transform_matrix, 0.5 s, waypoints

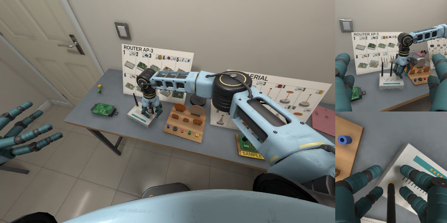R 504 17 918, -8 1 -100, 7 100 0, 25, tips 19 -21 131, 19 20 131, -19 20 131, -19 -20 131. L 339 303 1181, 71 -70 -7, -70 -71 7, 112, tips 19 66 131, 19 -66 131, -19 -66 131, -19 66 131. Base. Camera 123 -9 1459, 58 -8 -81, -14 -99 0
right matrix: -0.995 0.070 -0.077 0.504 0.069 0.998 0.008 0.017 0.078 0.003 -0.997 0.918; gripper: 0.025; thumb: 0.019 -0.021 0.131; index: 0.019 0.020 0.131; middle: -0.019 0.020 0.131; ring: -0.019 -0.020 0.131
left matrix: 0.099 -0.701 0.707 0.339 -0.002 -0.710 -0.704 0.303 0.995 0.068 -0.071 1.181; gripper: 0.112; thumb: 0.019 0.066 0.131; index: 0.019 -0.066 0.131; middle: -0.019 -0.066 0.131; ring: -0.019 0.066 0.131
base: 0.000 0.000 0.000

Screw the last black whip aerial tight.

right matrix: -0.993 0.076 -0.085 0.504 0.076 0.997 0.009 0.017 0.085 0.003 -0.996 0.989; gripper: 0.024; thumb: 0.019 -0.020 0.131
left matrix: 0.099 -0.701 0.707 0.340 -0.002 -0.710 -0.704 0.303 0.995 0.068 -0.071 1.180
